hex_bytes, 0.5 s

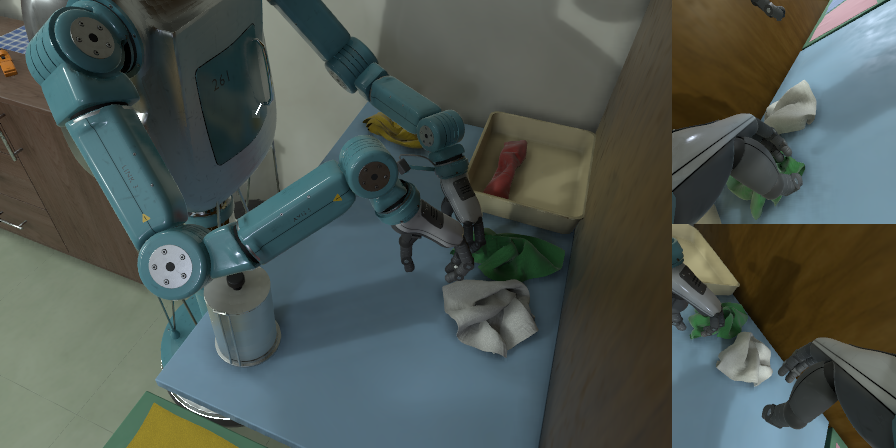R 146 610 531, 0 100 0, 99 0 -16, 47, tips 15 16 124, 21 78 125, 4 78 125. L 240 745 719, 2 100 -3, -51 4 86, 29, tips 16 -26 124, 21 -69 125, 4 -71 125. Base. Camera 1582, 0 70 72, 100 0 0

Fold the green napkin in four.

80080080080080080083A8008008008008008008008008008057FD8EB800800800A24800800800800800800800800800800800800
